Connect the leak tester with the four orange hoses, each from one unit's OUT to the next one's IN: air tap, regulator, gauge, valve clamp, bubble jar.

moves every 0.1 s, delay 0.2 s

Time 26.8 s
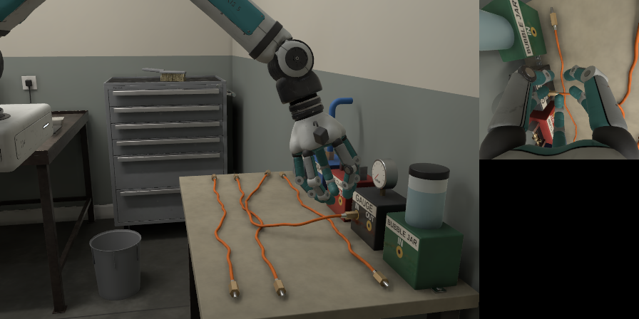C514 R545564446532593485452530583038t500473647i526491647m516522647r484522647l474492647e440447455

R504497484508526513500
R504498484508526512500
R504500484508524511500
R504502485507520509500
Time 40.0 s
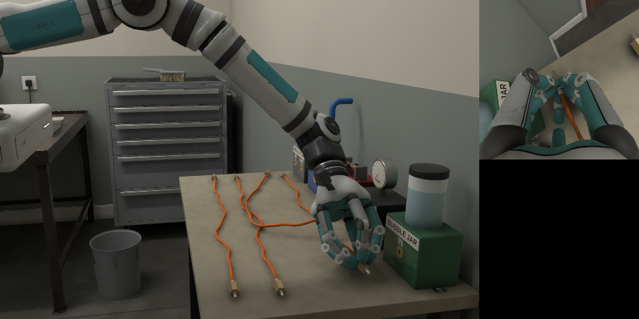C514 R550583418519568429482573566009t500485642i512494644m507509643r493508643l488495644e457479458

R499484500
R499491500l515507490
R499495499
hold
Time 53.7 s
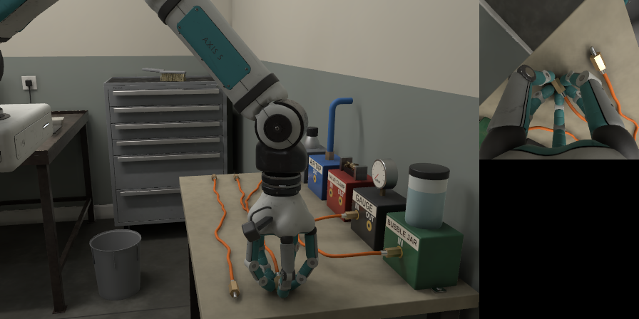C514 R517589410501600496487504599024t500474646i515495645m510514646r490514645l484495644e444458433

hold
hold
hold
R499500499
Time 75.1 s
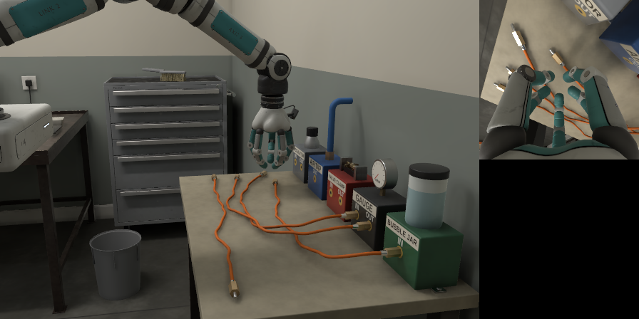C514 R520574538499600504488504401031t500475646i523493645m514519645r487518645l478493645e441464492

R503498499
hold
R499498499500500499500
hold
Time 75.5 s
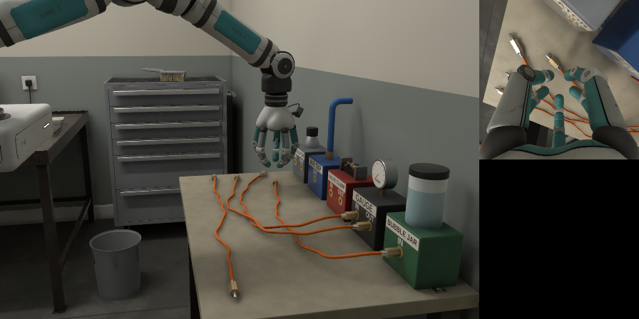C514 R523573539500600504485504401038t500473647i525492647m516522647r484522647l474492646e442466492

hold
hold
R500501500500498500500
R501503501500496500500
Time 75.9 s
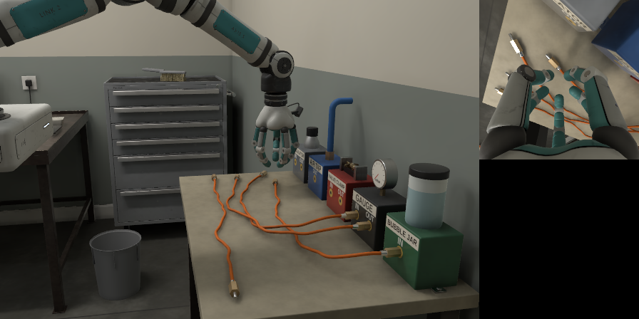C514 R523573539501600504485504401038t500473647i525492647m516522647r484522647l474492646e442465492

R501505502500494500500
R502506503500494500500
R501512506
R500519508500499500500
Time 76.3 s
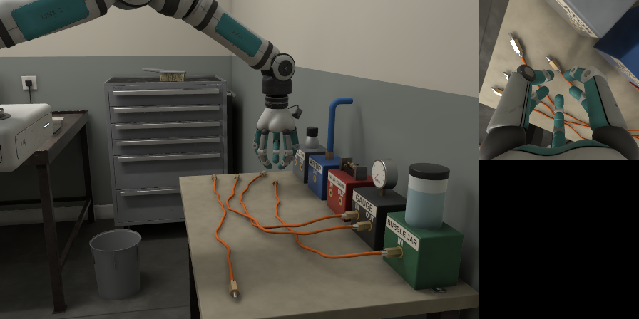C514 R523575540500600504492504400038t500473647i525492647m516522647r484522647l474492646e443467493

R499522507
R499521504
R499516500
R500510499
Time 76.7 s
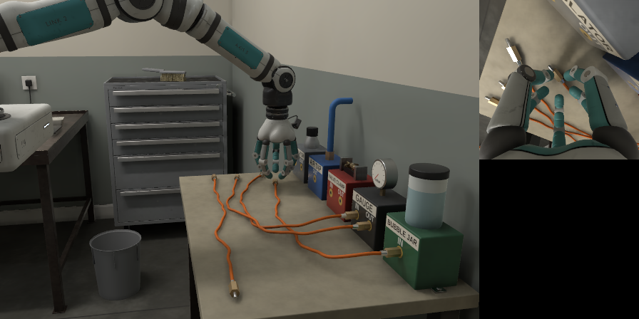C514 R524584543500600503493503400038t500473647i525492647m516522647r484522647l474492646e444474495

R500505499
R499504500
R499504499
R499504498
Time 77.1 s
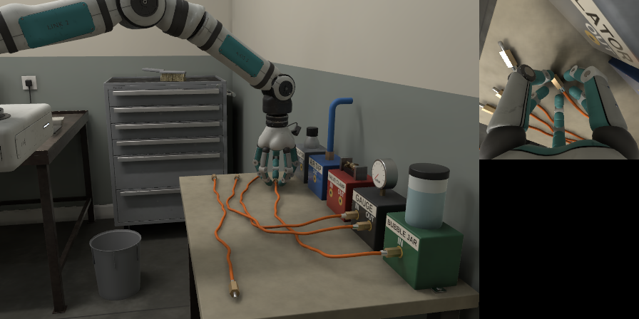C514 R524588543500600504493504400038t500473646i525492647m516522647r484522647l474492646e445477496

hold
hold
Ri498501500m499498500r501499500l502500500
Ri495502500m497496500r503496500l505501500
R498501499i495502500m497496500
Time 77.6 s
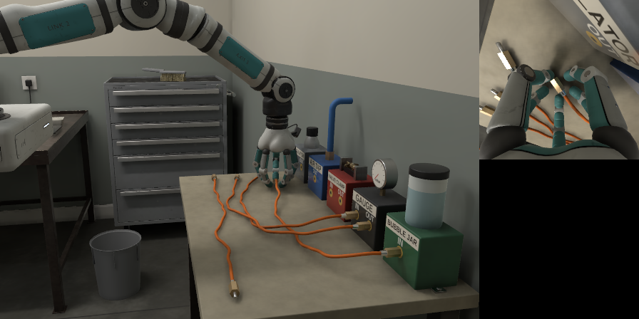C514 R524589544500600504493504400038t500473646i525492647m516522647r484522647l474492646e446478496

Ri494502500m497496500r503496500l505502500
Ri495501500m497496500r503496500l505502500
Ri498500499m499499499r501499499l501500499
Rt500503499i496501497m498497498r502497498l503501498
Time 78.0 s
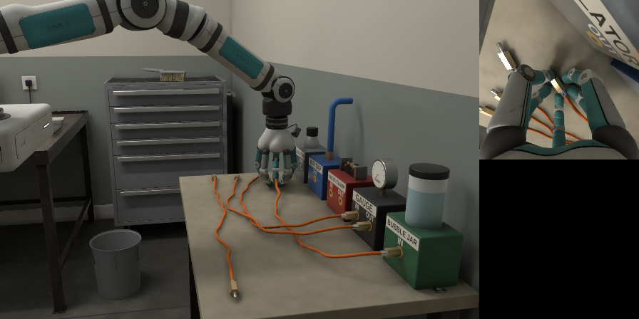C514 R524589544500600504493504400031t500473646i520494647m513518647r487518647l479493647e446478496

hold
hold
R499500498
hold
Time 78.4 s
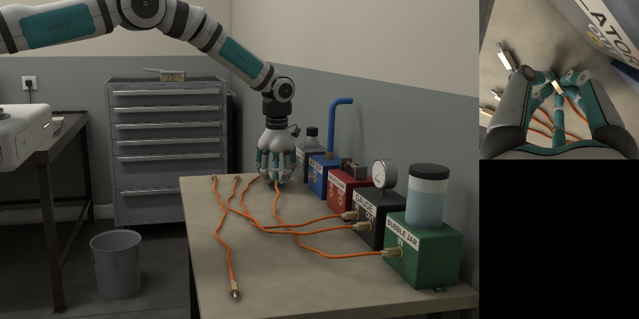C514 R524589544500600504493504400026t500475645i516495645m511515645r489515645l482494645e446478496

hold
R499500499m499498499l501500500
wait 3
R499500499501500500500
R498498499507500500500
R498497497514500499500r501498499
R499496496517500498500
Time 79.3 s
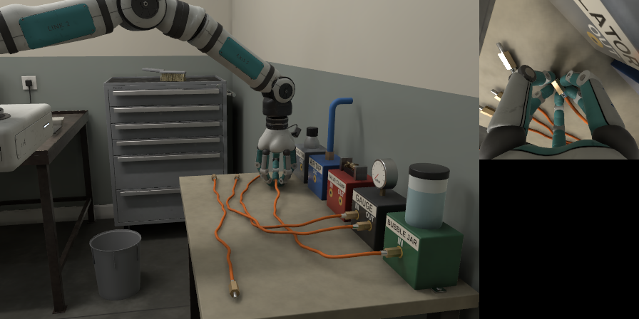C514 R524589544500600506493506400025t500476645i515495644m511515645r489515645l483494645e446478496

R499496495517500498500t500501500
R499497496517500499500i499500500
R499498496518500499500
R500498495518500498500
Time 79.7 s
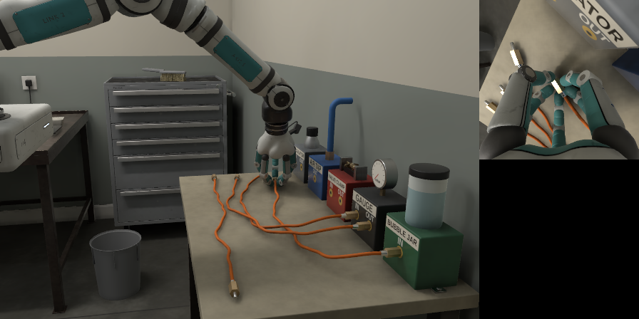C514 R524588543502596529494530405024t500476646i515495644m511514645r489515645l483494645e446471490

R499498495518500498500m498499499
R499497496518500498500
R499498496518500498500t500502500l501501500
R499498496518500499500m499499500
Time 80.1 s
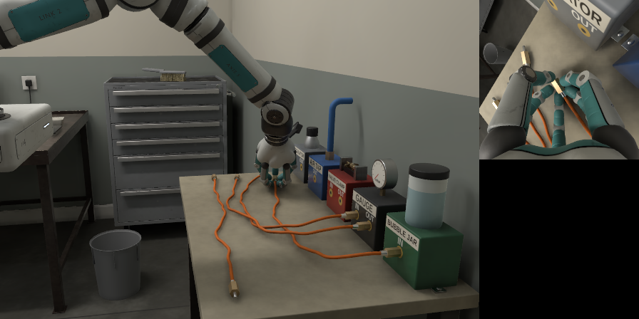C514 R524587542503585553494553416024t500476646i515495644m511514645r489514645l483494645e448469483

R499498496516500499500i499501500m499498500
R500498497510500499500r502499500l501500500
R500499499504500499500t500501500i498501500m499498499r502498500
Rl501500500
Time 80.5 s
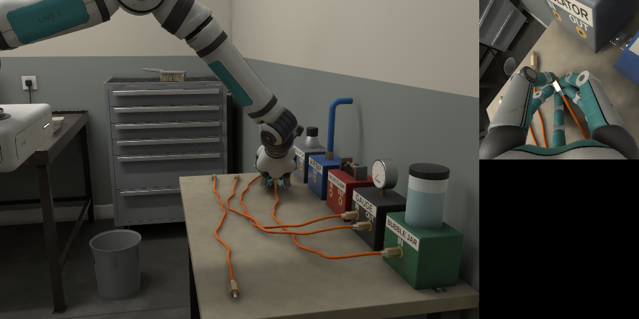C514 R524587542504570572495572430022t500478646i514495644m510514645r489514645l484495645e451471477

R499499499m498498499
Rt500501500i499500500l502501500
Rt500505497i493502496m495494496r505494496l507502496
R500497499t500512494i484505490m489486490r511486490l516505490
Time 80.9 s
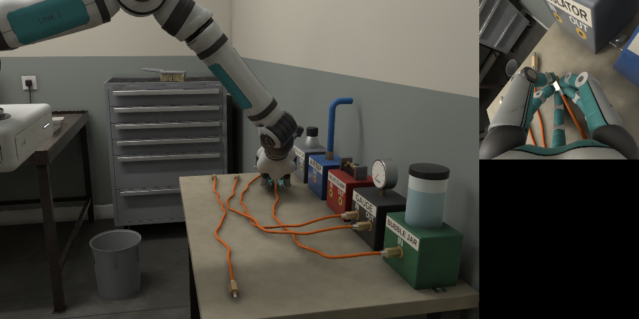C514 R524587542504568573496573432020t500478646i513496645m510512645r490513645l485495645e451472476

R500493499t500517490i477508483m485480483r515480483l523507483
R499488499l522508484
R499484499t500509494i478509483r515483484l521509483
R499480499
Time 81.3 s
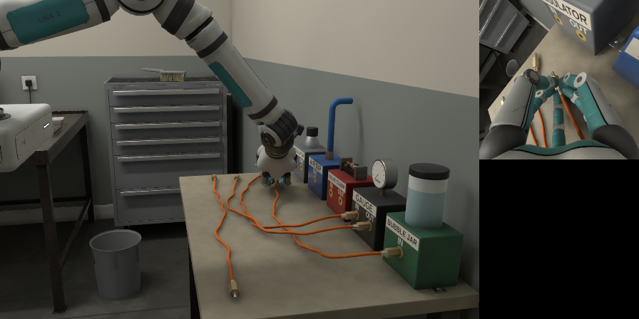C514 R524585542504568573496573432009t500487642i511495644m508509643r491509643l488495644e451471476

R499479499t500508495
R499483499l521510484
R499489499
R499494499
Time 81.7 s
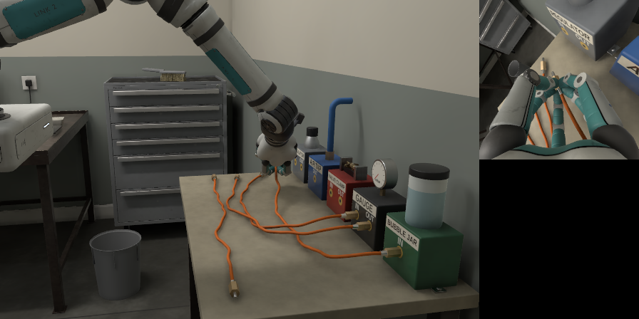C514 R524577542505568573496573432009t500487641i511495643m508509643r491509643l489495643e449466476

hold
Rm486483484
Rt500508496r516483484
hold
hold
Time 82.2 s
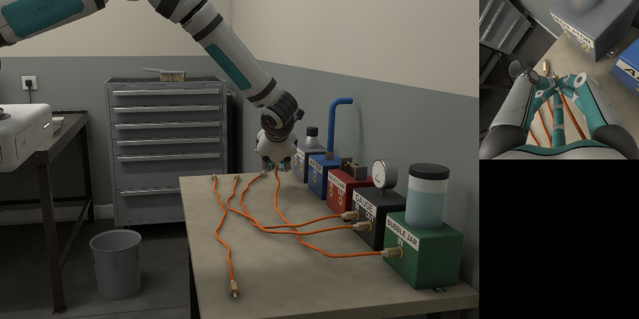C514 R524575542504568573496573432009t500487641i511495643m508509643r491509643l488495643e448464475

R499491495501502500500t500511493i473510477m483480479r518480479l525512478
R498485489502505501500t500519486i465513465m478472467r523472467l534515466
R496483481504509503500t500520485i464513463m477471465r524471465l535515464
R495487475505512505500t500522483m477470465r523470465l536513465
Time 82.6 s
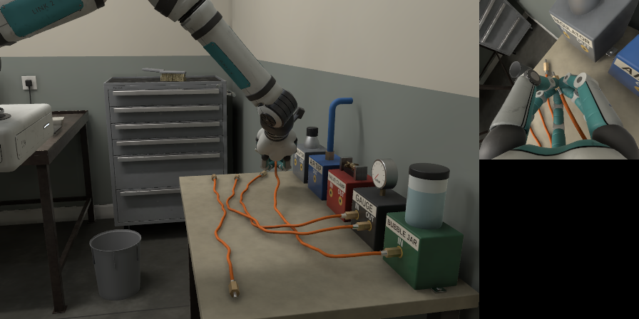C514 R524573541506568573494574432008t500487642i510496643m508509643r492509643l489495643e448463475

R495490472506514505500
R495493471506515506500i464513463l536513464
R496495471506516506500r524471465
R497496473506516506500
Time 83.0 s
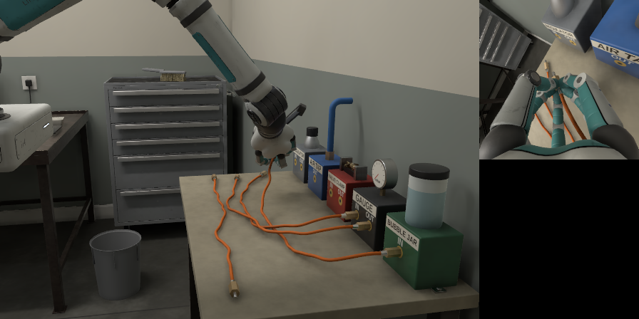C514 R523568530515563576477577441007t500488641i510496643m507508643r491508643l489495643e444456469

R496497474506516506500
R497498474506517506500
R497498474506517505500
R498499474505517505500
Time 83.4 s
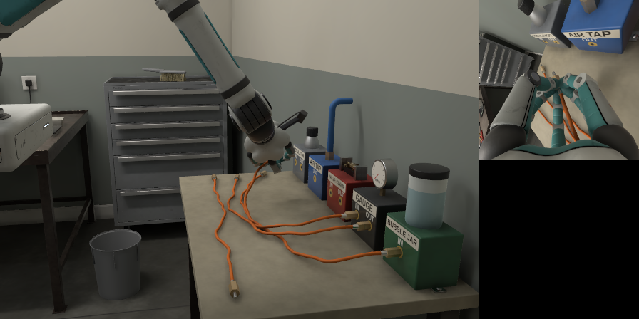C514 R522567519528558576456579456006t500488641i510496643m507508642r491508643l489495643e442451463

R499500475505517505500
R499502474505517504500
R500502474505517504500
R502502474505517504500
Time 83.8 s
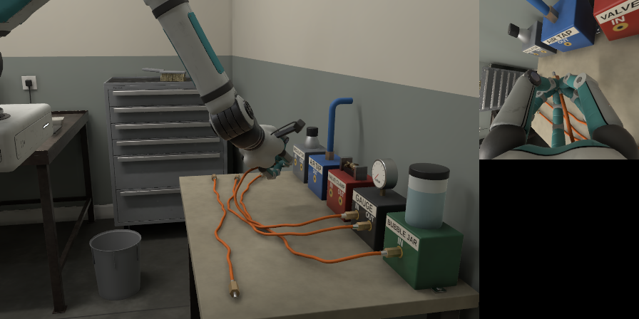C514 R522567508543555572441577476006t500488641i510496643m507507642r491508643l489495643e440448459

R503503474504517504500
R504505474504517503500
R506507473504518503500
R508510472504518503500
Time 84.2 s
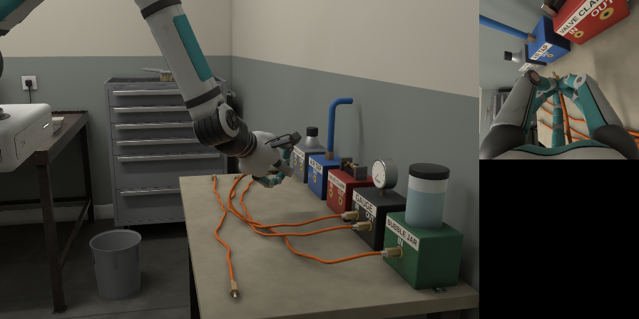C514 R524569496557553562433574497006t500488641i510496643m507507642r491508643l489494643e439446456

R512513473504517503500
R517517475504516502500
R523519481503513501500
R526519489501508500500
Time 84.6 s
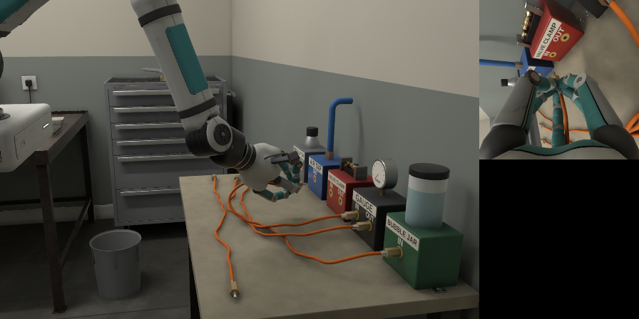C514 R530574485569553549432571519006t500488641i510496643m507507642r491508643l489494643e441449454

R523514496500504499500
R518508500
R511502501
R504500501500500500500
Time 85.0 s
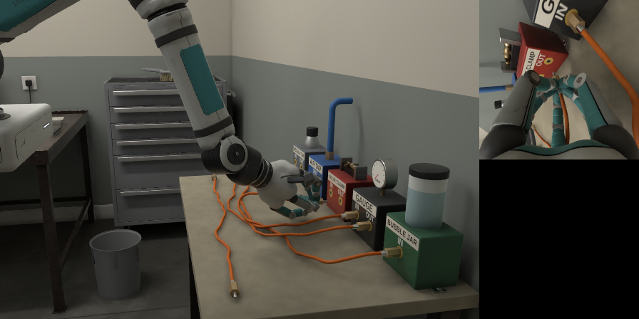C514 R541582481574552543434570528006t500488641i510496643m507507642r491508643l489494643e447457454

hold
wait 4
R500499500
hold
R499499500
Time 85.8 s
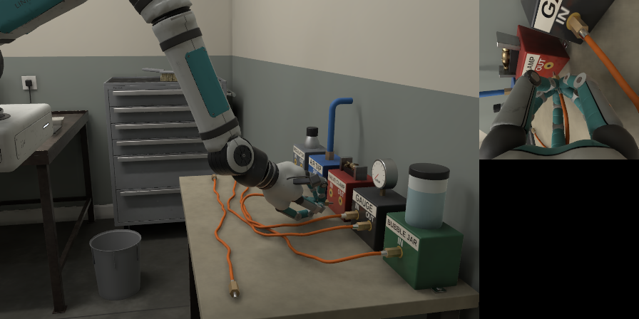C514 R543582481574552543434570528006t500488641i510496643m507507642r491508643l489494643e448459454

hold
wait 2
R501499500501500498500
R504499501502501495500
R505499501502501494500
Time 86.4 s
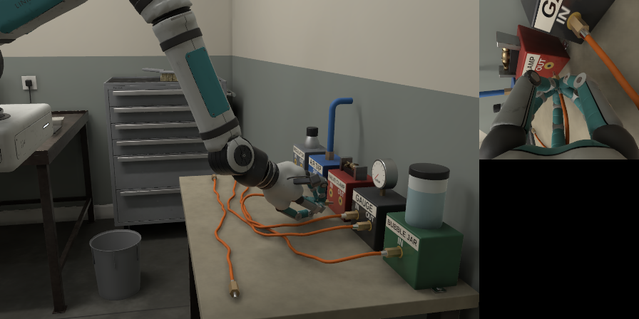C514 R543582481574552543435570528006t500488641i510496643m507507642r491507643l489494643e448460454

R504498500502501496500
R504498500
R505499501
R505499501
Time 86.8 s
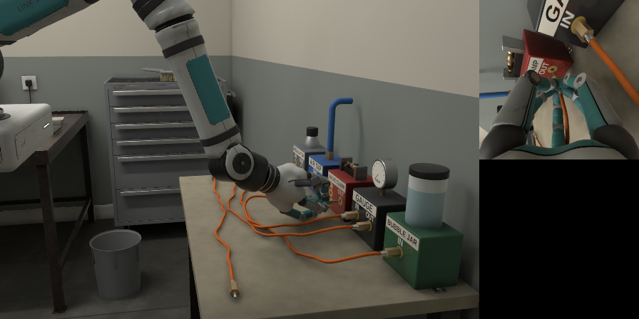C514 R545582482578546543439573531006t500488641i510496643m507507642r491507643l489494643e450462455

R504499500
R504499500
R505498501
R506497501
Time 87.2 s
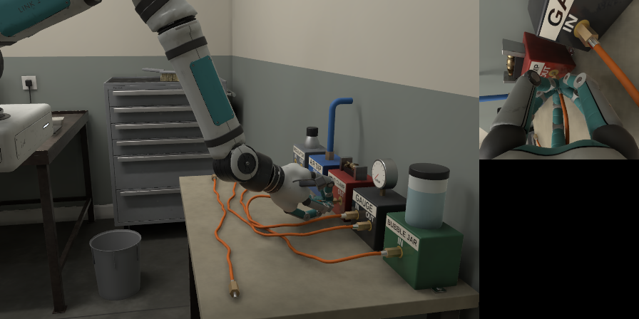C514 R547582482578546543439573531006t500488641i510496643m507507642r491508643l489494643e451463455

R507497501
R507497501
R509496501
R510495501
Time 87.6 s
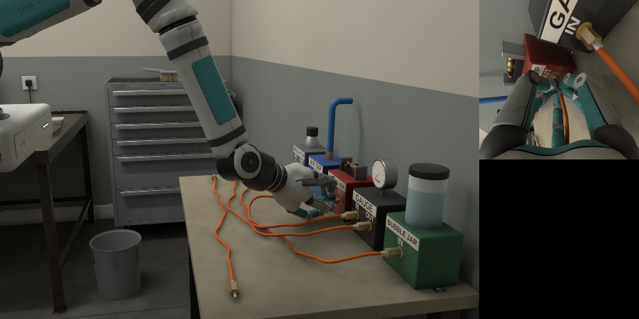C514 R549582483577546543439573531006t500489641i510496643m507508642r491508643l489495643e451464455

R511495501
R512495502
R512494502
R514494502
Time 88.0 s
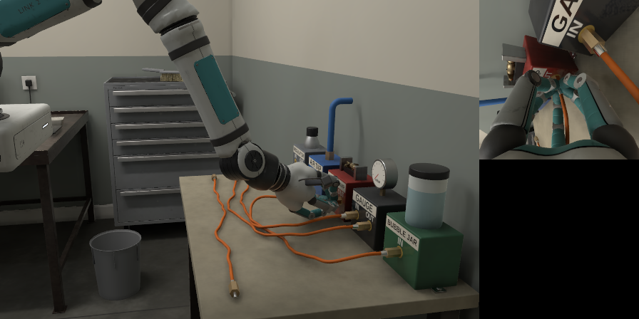C514 R550582483577547543438572531006t500489640i510496643m507508642r491508643l489495643e451464455

R516494503
R518494503
R501501500500500500500
hold
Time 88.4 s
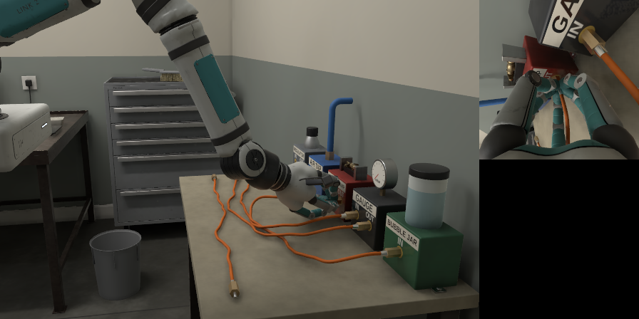C514 R550582483577548543438572531006t500490640i510497643m507509643r491509643l489495643e451464455

hold
hold
hold
hold
hold
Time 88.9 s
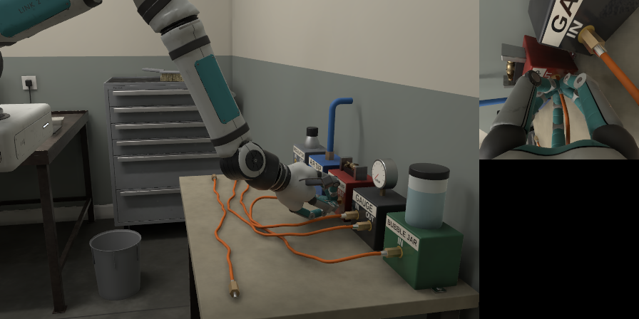C514 R550582483577547543438572531006t500490640i510497643m507508643r491508643l489495643e451464455

R501500500t500516488i468511470m480474471r522474471l531512470
Rt500503497i486505488m491489489r511489489l514506488
R500499499t500488505i508498501m504508502r497508502l493499501
R499498499t500484506i515496503m509514504r493514504l486497503
R498497498t500483507i517495504m510515505r492515504l484497504
R496496497t500492503i512496503m507510503l488497503
